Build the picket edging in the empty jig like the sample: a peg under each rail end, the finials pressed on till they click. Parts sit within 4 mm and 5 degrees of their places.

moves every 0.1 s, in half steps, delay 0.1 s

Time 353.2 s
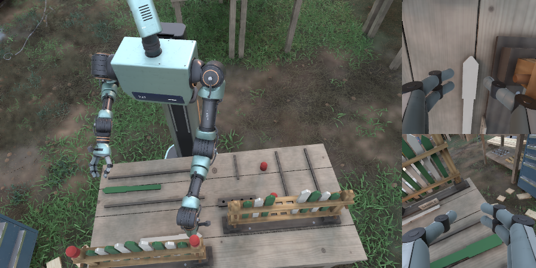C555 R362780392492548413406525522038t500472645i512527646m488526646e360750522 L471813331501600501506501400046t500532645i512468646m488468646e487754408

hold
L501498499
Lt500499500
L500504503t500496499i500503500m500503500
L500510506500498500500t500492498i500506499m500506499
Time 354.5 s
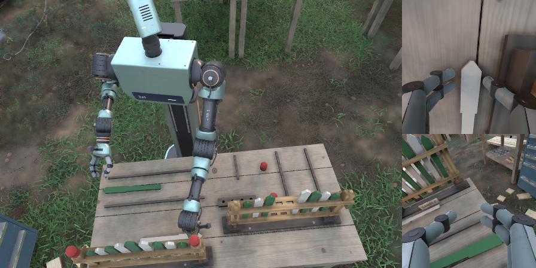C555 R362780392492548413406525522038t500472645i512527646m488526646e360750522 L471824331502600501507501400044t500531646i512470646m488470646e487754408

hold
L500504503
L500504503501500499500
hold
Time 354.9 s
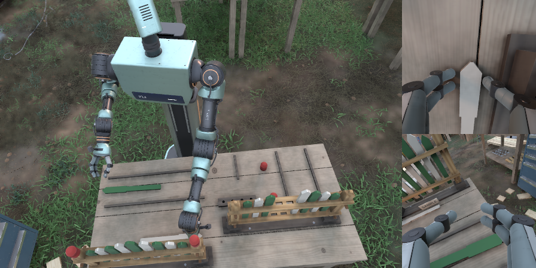C555 R362780392492548413406525522038t500472645i512527646m488526646e360750522 L471825331502600500507500400044t500531645i512470646m488470646e487753407

hold
Lt500496500i500504500m500504500
Lt500490500i500511500m500511500
Lt500491498i500506499m500506499
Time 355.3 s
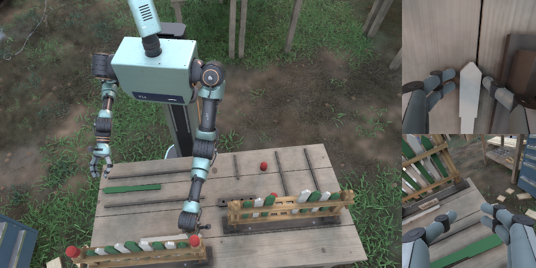C555 R361780392492548413406525522038t500472645i512527646m488526646e360750522 L471825331502600501507500400041t500530645i512472646m488471646e487753407

Lt500482495i500512497m500513497
L502502507t500476490i500517494m500517494
L500498508i500518494m500517495
L501490514t500479492i500518494m500517495
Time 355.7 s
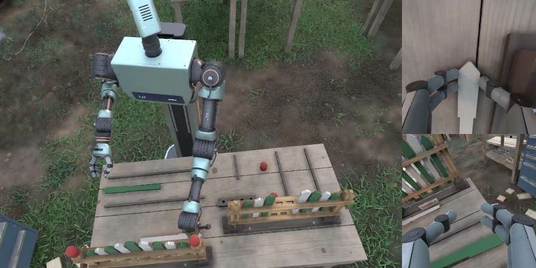C555 R361780392492548413406525522038t500472645i512527646m488526646e360750522 L471825331502600501507501400028t500522644i512477646m488477645e487754408

L500480518
L500470524
L499462531
L496458534499500501500
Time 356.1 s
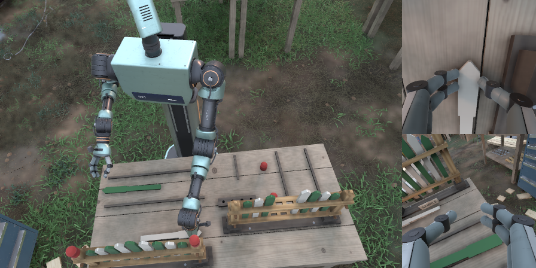C555 R362780392492548413406525522038t500472645i512527646m488526646e360750522 L471821335502600501507501400028t500522644i512477646m488477646e487757413

L482446529493496510500
L464434522487490520500
L447416511478482534500
L437402507474474544500
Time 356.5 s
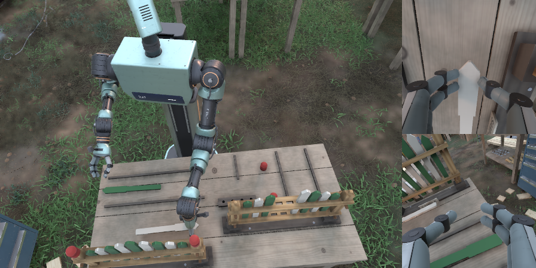C555 R362780392492548413406525522038t500472645i512527646m488526646e360750522 L467811340495600496510496401028t500522644i512477646m488477646e486761420

L439390504474468549500
L448384507477462552500
L459380506481456553500
L468380509487452556500
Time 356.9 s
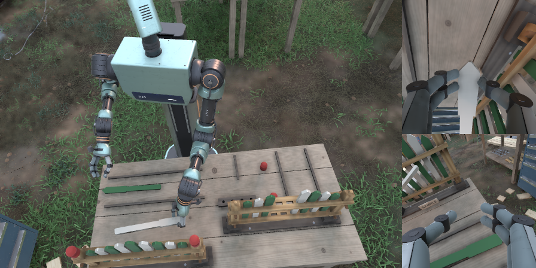C555 R361780392492548413406525522038t500472645i512527646m488526646e360750522 L452786341463588470540486409028t500522644i512477646m488477646e486765431

L479384508494450557500
L489394509501448555500
L497406503508446553500
L503414497514444553500
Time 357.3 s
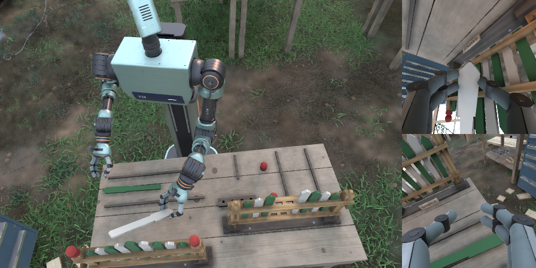C555 R362780392492548413406525522038t500472645i512527646m488526646e360750522 L448762342447569451572506431028t500522644i512477646m488477646e487766436

L509426490518446551500
L513434482521446551500
L517442475522444550500
L520448469524446548500
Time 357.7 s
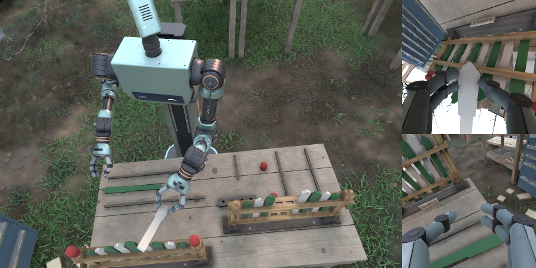C555 R361780392492548413406525522038t500472645i512527646m488526646e360750522 L449747338446557438584543466028t500522644i512477646m488477646e488766433

L522450463524444548500
L526456459522444547500
L527456455521444549500
L529456453519446550500
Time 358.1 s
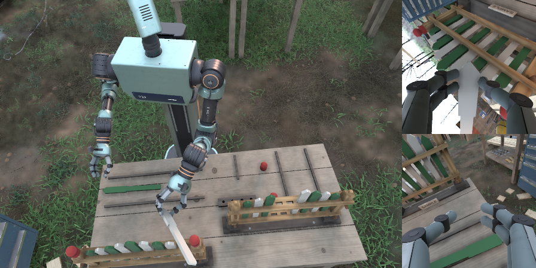C555 R361780392492548413406525522038t500472645i512527646m488526646e360750522 L454737330455551427569572508028t500522644i512477646m488477646e487764427

L532454450519444550500
L532454450517444550500
L530454452514446547500
L529454453511450548500
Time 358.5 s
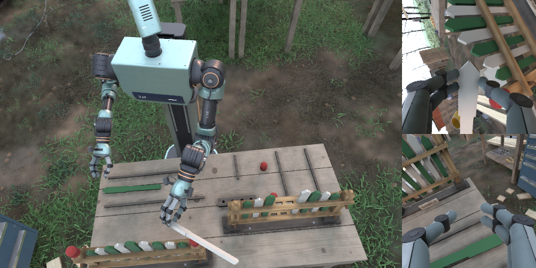C555 R362780392492548413406525522038t500472645i512527646m488526646e360750522 L461728319468548418530587539028t500522644i512477646m488477646e485759417

L526460462506458541500
L524464470505464534500
L517472481503474524500
L512480487501482517500
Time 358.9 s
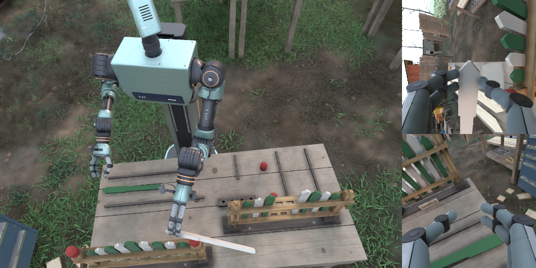C555 R362780392492548413406525522038t500472645i512527646m488526646e360750522 L466720310480545413492588547028t500522644i512477646m488477646e484755411

L505490494500490508500
hold
hold
hold
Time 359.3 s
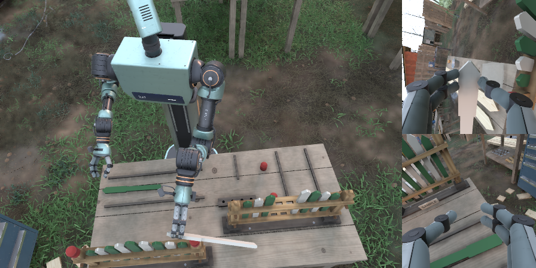C555 R362780392492548413406525522038t500472645i512527646m488526646e360750522 L467719309483544412484587547028t500522644i512477646m488477646e483754410

L503498503 B498503502
B493511508
B485522517
B478533526
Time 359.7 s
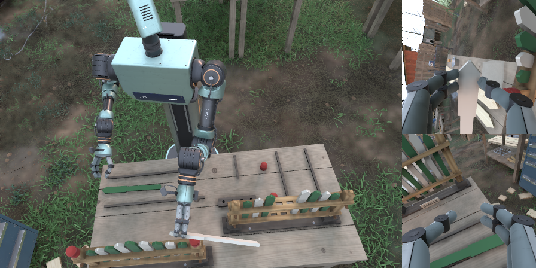C555 R367781392495549413405526520038t500472645i512527646m488526646e364750523 L474719311485545412484587547028t500522644i512477646m488477646e490754413

B471542533
B466550538
B464552540
Lt500480493m500518494 B463552541
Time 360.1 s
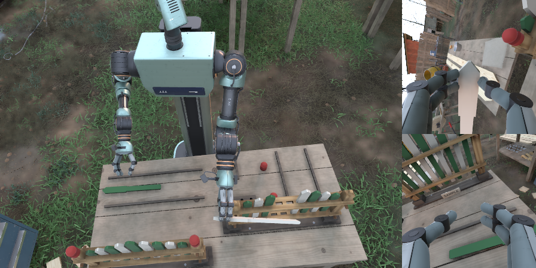C555 R400780395503548412404525510038t500472645i512527646m488526646e381750524 L516719326494544411479587545028t500522644i512477646m488477646e518754428

B464549540
B469543535
B474538530
B481528522
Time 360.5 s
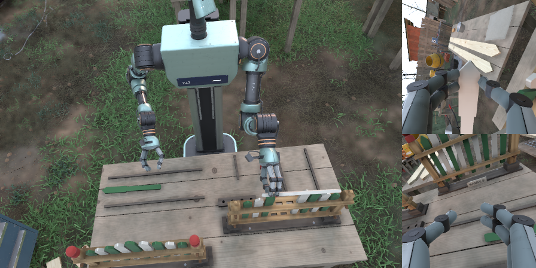C555 R430780401512548413403525500038t500472645i512527646m488526646e398750527 L552719345503544410474587542028t500523645i512478646m488478646e544754446

B489516513
hold
hold
hold
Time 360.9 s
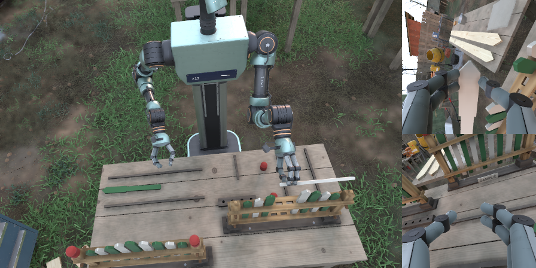C555 R437780402514548414403525498038t500472645i512527646m488526646e401750528 L560719349505544411473587542028t500523645i512478646m488478646e549754450

hold
hold
hold
hold
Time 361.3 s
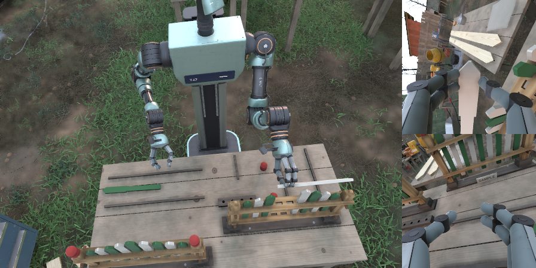C555 R436780402515548414403525498038t500472645i512527646m488526646e401750528 L560719349505544411473587541028t500523645i512478646m488478646e549754450

hold
hold
hold
L503492506497498506500
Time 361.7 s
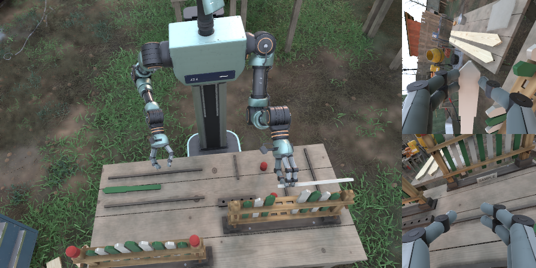C555 R436780402515548414403525498038t500472645i512527646m488526646e402750528 L559719348505544411473587542028t500523645i512478646m488478646e550754450

L503486508494494513500
L502478513488488525500
L501472517485484535500
L501466520481482548500
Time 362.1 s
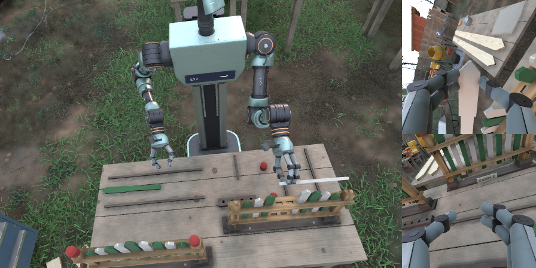C555 R436780402515548414403525498038t500472645i512527646m488526646e401750528 L560715350505540408460585535028t500523645i512478646m488478646e550755451

L502464521477480558500
L503466524475478564500
L503470527473480565500
L502466531472482567500
